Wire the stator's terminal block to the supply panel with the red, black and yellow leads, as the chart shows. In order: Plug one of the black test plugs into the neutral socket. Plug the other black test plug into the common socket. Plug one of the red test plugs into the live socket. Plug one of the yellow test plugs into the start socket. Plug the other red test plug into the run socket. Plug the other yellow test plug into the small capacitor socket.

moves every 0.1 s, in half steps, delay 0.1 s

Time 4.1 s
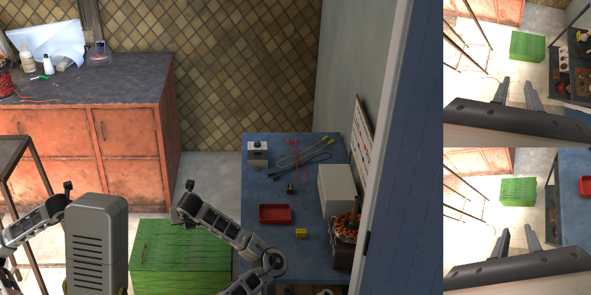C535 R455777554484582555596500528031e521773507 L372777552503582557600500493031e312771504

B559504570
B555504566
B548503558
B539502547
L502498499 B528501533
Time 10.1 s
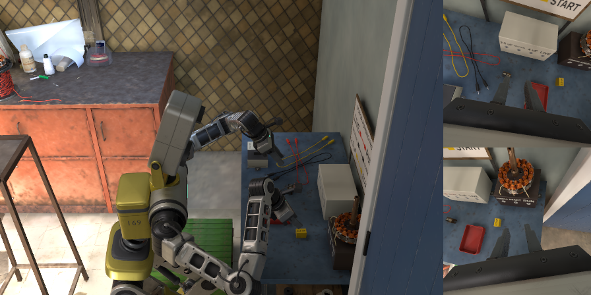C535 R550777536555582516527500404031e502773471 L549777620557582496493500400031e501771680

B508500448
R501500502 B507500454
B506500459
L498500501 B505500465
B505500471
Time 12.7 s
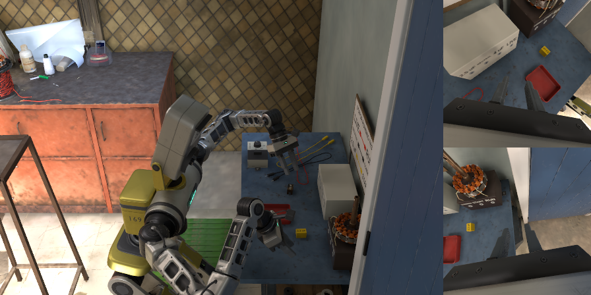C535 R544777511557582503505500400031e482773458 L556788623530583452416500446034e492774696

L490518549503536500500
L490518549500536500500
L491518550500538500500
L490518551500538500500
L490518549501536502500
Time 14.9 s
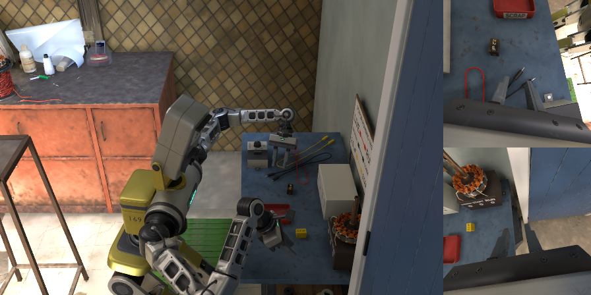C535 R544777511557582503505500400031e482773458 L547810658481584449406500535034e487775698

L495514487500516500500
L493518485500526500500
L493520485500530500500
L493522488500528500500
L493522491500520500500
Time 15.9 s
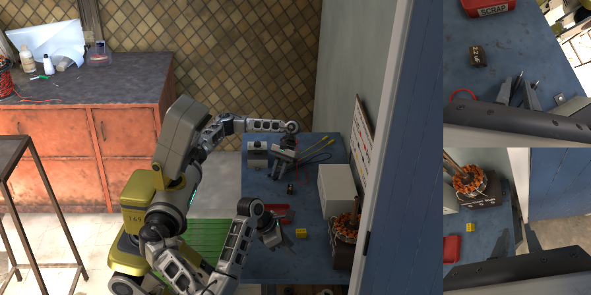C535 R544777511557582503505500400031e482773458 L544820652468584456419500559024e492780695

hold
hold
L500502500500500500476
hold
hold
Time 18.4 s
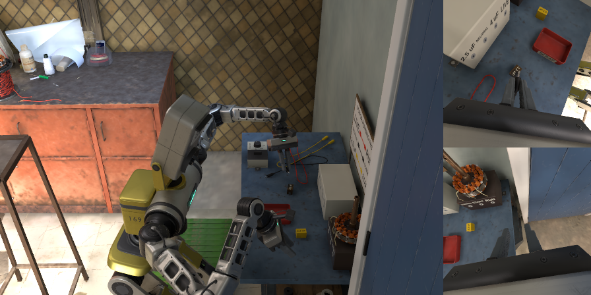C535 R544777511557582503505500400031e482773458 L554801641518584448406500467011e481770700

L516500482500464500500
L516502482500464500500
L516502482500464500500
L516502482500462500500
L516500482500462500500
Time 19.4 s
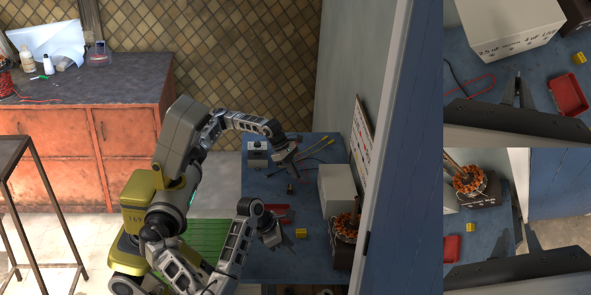C535 R544777511557582503505500400031e482773458 L563802631547584472448500414011e489775697

L517508486500462500500
L517506486500464500500
L517506486500464500500
L519510488500462500500
L524518489500464500500
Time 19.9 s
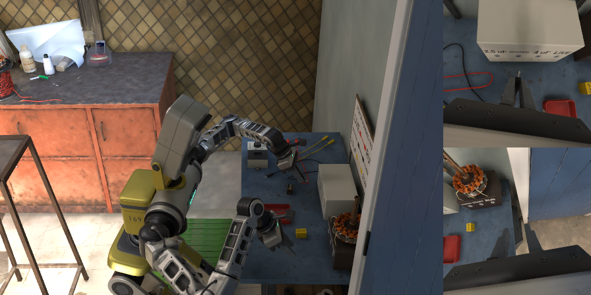C535 R544777511557582503505500400031e482773458 L568804628553584489481500402011e501781690

L529522488500468500500
L528526491500480500500
L525526496502492499500
L517520499
L509510498500500500500
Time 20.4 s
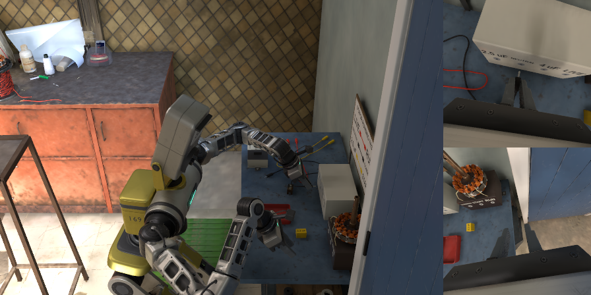C535 R544777511557582503505500400031e482773458 L575810626555584499497500400011e508785685

L504504499
hold
L500502500
hold
hold
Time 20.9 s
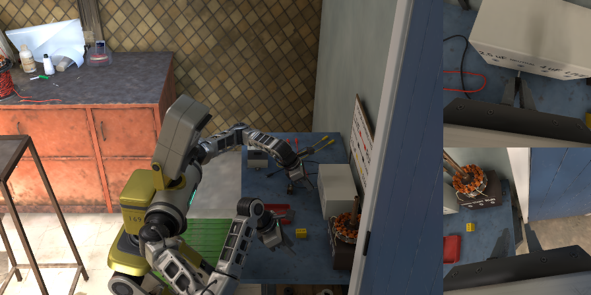C535 R544777511557582503505500400031e482773458 L575811625554584498497500400011e508785684

hold
L502500499
L506498498
L509498498
L510500500
L512500499
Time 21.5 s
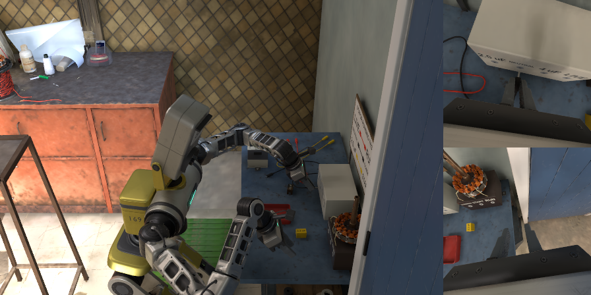C535 R544777511557582503505500400031e482773458 L577811625554584498497500400011e509786684

L512500499
L510500500
L511500501
L513498500
L514498499
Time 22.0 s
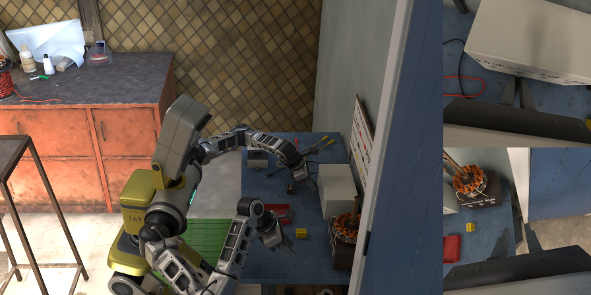C535 R543777511557582503505500400031e482773458 L579811625554584498497500400011e510786682

L516498500
L514498499
L517498499
L522498498
L523498500
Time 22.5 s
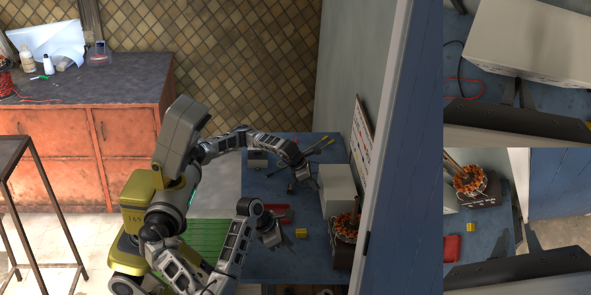C535 R543777511557582503505500400031e482773458 L582811625553585499497500400011e512786681

hold
L514498499
L510498500
L504498499
L500498500
L497498500
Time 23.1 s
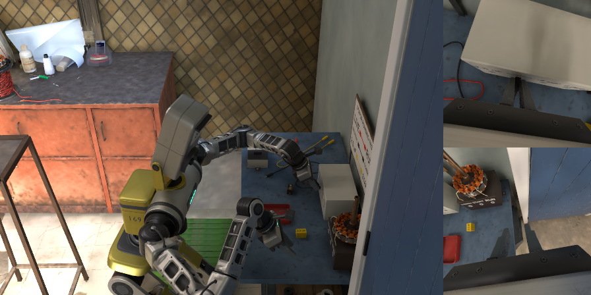C535 R544777511557582503505500400031e482773458 L582811625553585499497500400011e511786681

hold
hold
L497498500500500500520
hold
hold
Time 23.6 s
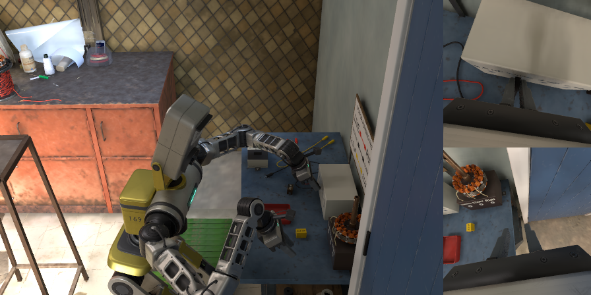C535 R544777511557582503505500400031e482773458 L582811625554584498497500400025e511786681

hold
L498496501
L493484501
L484472502500502500500
L472460509500512500500
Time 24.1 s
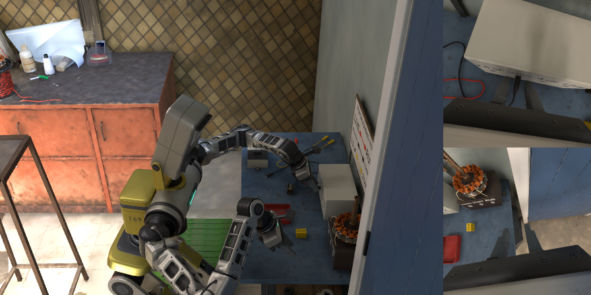C535 R544777511557582503505500400031e482773458 L580808625554584498497500400031e511785682

L465456517500522500500
L469466519500530500500
L476480519500536500500
L479490519498538501500
L480494520498538501500
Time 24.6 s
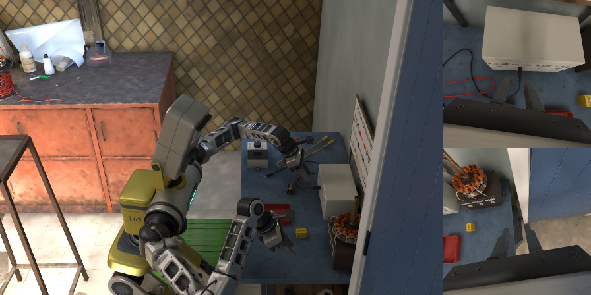C535 R544777511557582503505500400031e482773458 L573800630552584485472500404031e500780691

L483496521500538500500
L483498521500538500500
L482500522500538500500
L480502523500538500500
L480502523500538500500
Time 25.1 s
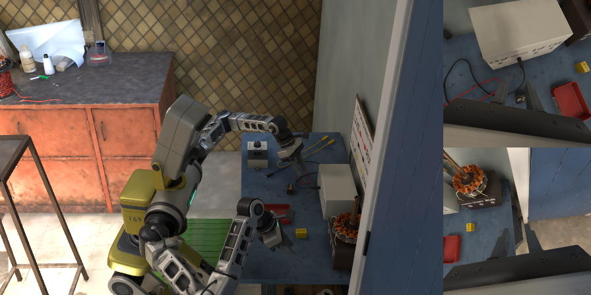C535 R544777511557582503505500400031e482773458 L567799635544584467440500420031e489775697

L482502522500538500503
L483502524500538500500
L481504525500538500500
L480504523500540500500
L480502523500540500500
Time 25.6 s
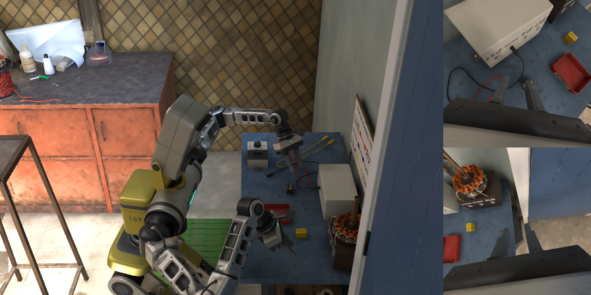C535 R544777511557582503505500400031e482773458 L562800642529584454416500446034e484772699

L481502525500538500500
L480504526500538500500
L479504524500538500500
L479502524501538502500
L480502526503538500500
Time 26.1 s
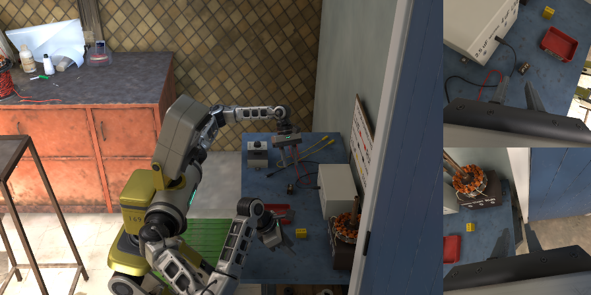C535 R544777511557582503505500400031e482773458 L557801649511584446402500480034e484773699

L480502526502538499500
L480504526500538500500
L480504526500538500500
L480504526500538500500
L480506526500540500500
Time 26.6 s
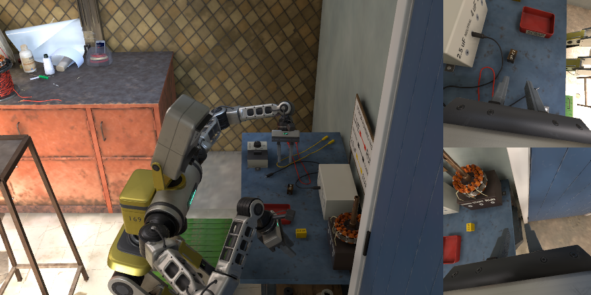C535 R544777511557582503505500400031e482773458 L551801656492584446401501516034e488775697

L478508527501540502500
L478510527501538502500
L473520527500534500500
L470530523500530500500
L477532510500518500500
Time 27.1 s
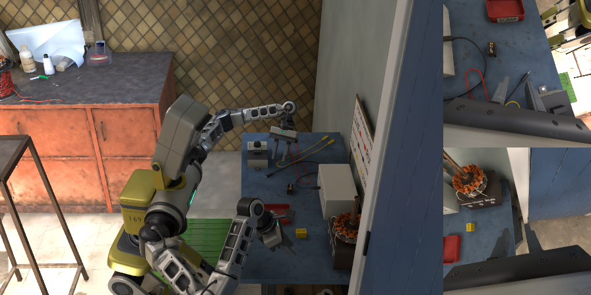C535 R544777511557582503505500400031e482773458 L545805663474584452412500548034e489776697

L488530497
L493518495501502502500
L498506497
hold
hold
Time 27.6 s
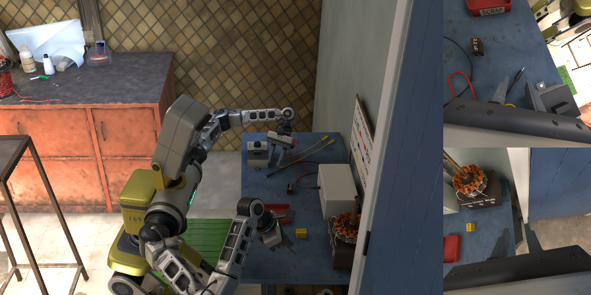C535 R544777511557582503505500400031e482773458 L542810663470584454416500554034e488776697

L500502500
L495508497
L490516490
L486524486
L484530482499502498500
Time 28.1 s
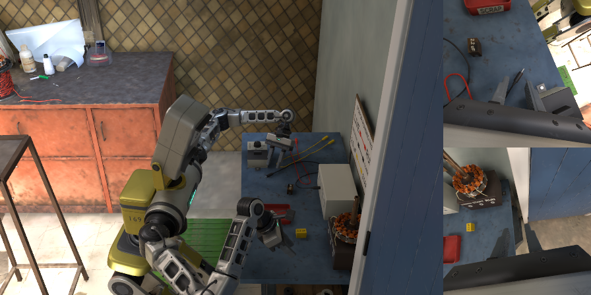C535 R544777511557582503505500400031e482773458 L540814661470584454416500554034e486775698

L488528484
L491524489
L495520494
L496516495
L498512497
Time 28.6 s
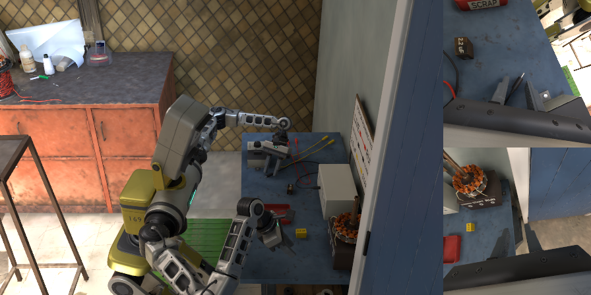C535 R544777511557582503505500400031e482773458 L538820658471584454416501554034e483774699

L499508498
hold
L500502500500500500466
hold
hold
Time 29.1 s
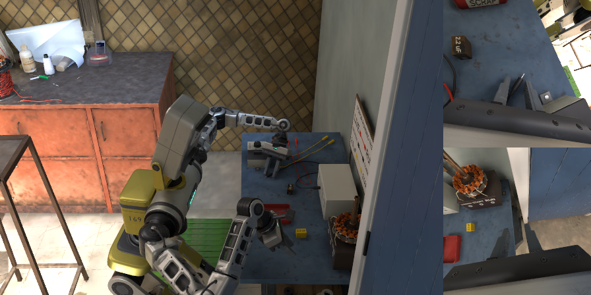C535 R544777511557582503505500400031e482773458 L537821658471584454416500554011e483774699

hold
L500500497
L500488497
L502468499500498500500
L502440499500492500500
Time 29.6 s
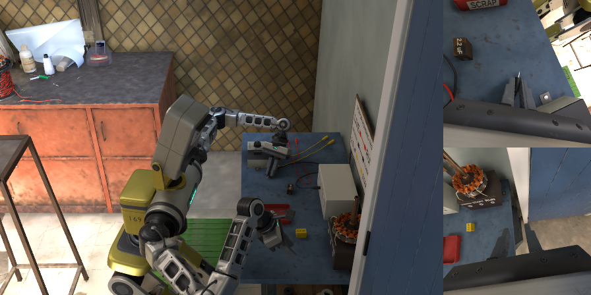C535 R544777511557582503505500400031e482773458 L538818658471584454416501554011e483773699

L502418499500484500500
L502410499500476500500
L504410499501468502500
L504410499500466500500
L505410496500466500500
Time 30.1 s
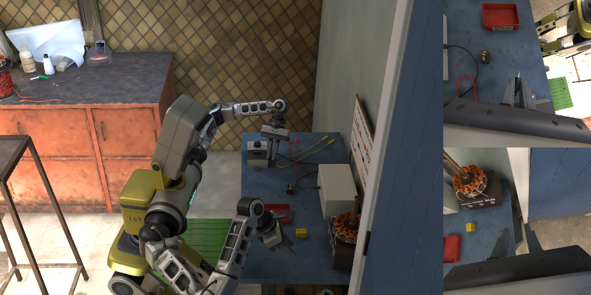C535 R544777511557582503505500400031e482773458 L539794658483584449405500532011e481770700

L505412491498466501500
L509416483498466501500
L514428463500466500500e533510490
Re500498497 L518444442500466500500e539506488
L523466426500466500500
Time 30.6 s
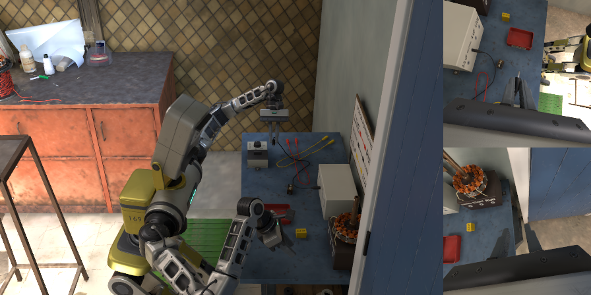C535 R544777511557582503505500400031e482772458 L541773650500584446400500501011e488771698

L524486417500464500500
L526498413497464500500
L526502413497466500500e538506483
L525502415500466500500
L525502415500464500500
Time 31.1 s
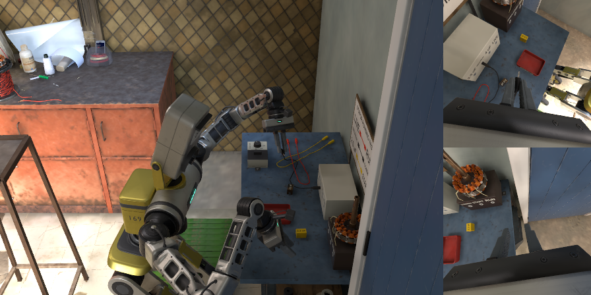C535 R544777511557582503505500400031e482773458 L548772627517584449405500469011e499773692

L525502415499464498500
L525502415499466498500
L525502415498466501500
L526502416498464501500
L524502417499464498500
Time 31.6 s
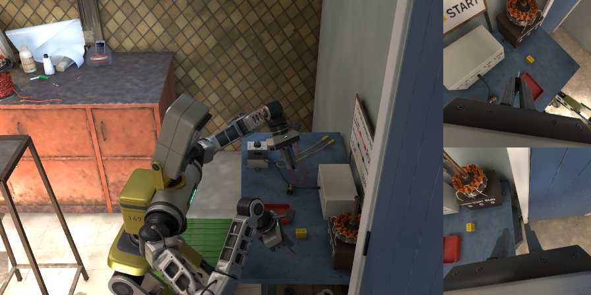C535 R544777511557582503505500400031e482773458 L555773603533584457420500439011e516773678

L523502416499466498500
L523502416500466500500
L524502417500466500500
L523504419500466500500
L523508419500466500500e529462424
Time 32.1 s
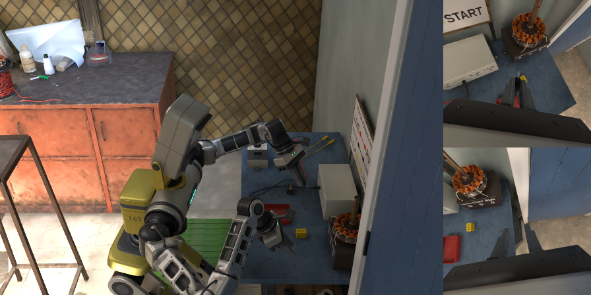C535 R544777511557582503505500400031e482773458 L562773581545584470444500417011e530768656

L525522425499466498500e520462431
L525538435499464498500
L525558455499466498500
L525576473500466500500
L522586493498466501500
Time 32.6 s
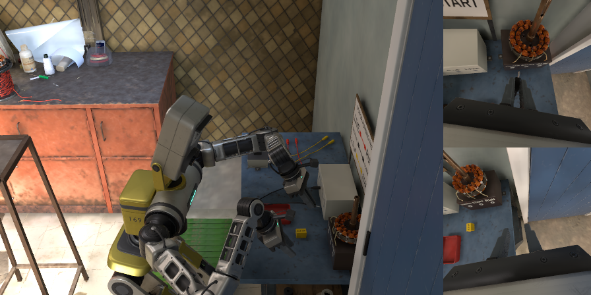C535 R544777511557582503505500400031e482773459 L568786566553584486474501404011e535766640

L518586501500466500500
L518584504499472498500
L515578503500478500500
L512562503500486500500
L508542501
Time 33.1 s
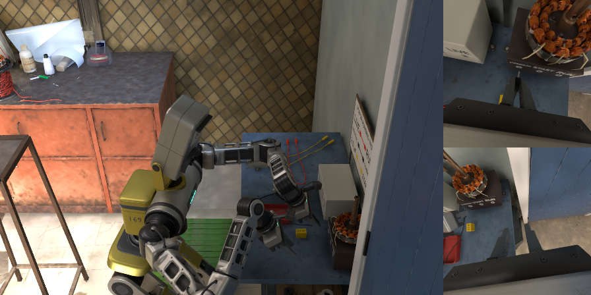C535 R544777511557582503505500400031e482773458 L573807566555584499497500400011e535776637

L504524499
L503514500
hold
L500502500
L500500500
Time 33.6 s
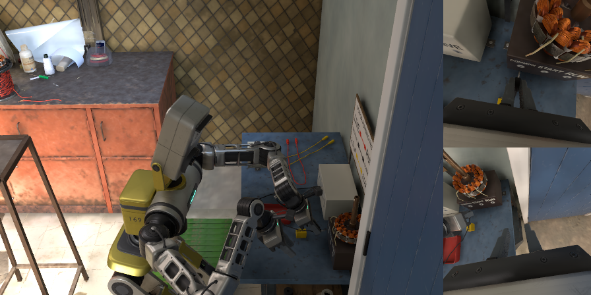C535 R544777511557582503505500400031e482773458 L574811566555584499497500400011e535778637

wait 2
L502500499
L504498499
L509498498
L512498499
L513500500
L511500501
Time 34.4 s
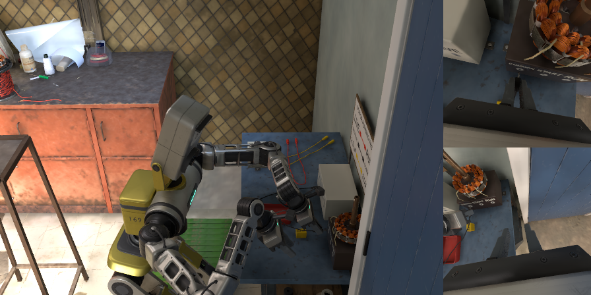C535 R544777511557582503505500400031e482773458 L576811566555584499497500400011e535777637

L511500501
L512500499
L513498500
L514498499
L517498499
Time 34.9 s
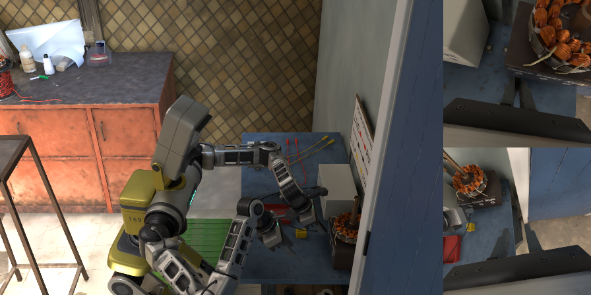C535 R544777511557582503505500400031e482773458 L579811566554584499497500400011e535777636

L516498500
L518498501
L523498500
L523498500
hold
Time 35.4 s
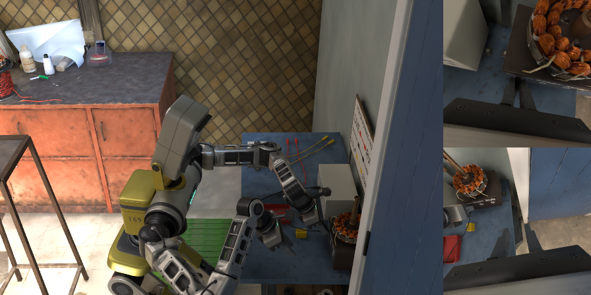C535 R543777512557582503505500400031e482773459 L580811566553585499497500400011e535777635

L516498500499500496500
L511498501
L506498501
L503498500
L498498501
hold
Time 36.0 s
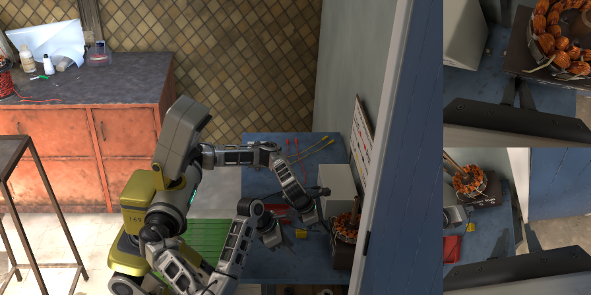C535 R544777511557582503505500400031e482773458 L580811566554584498497500400011e535777636

hold
L498498501500500500520
hold
hold
L497492500
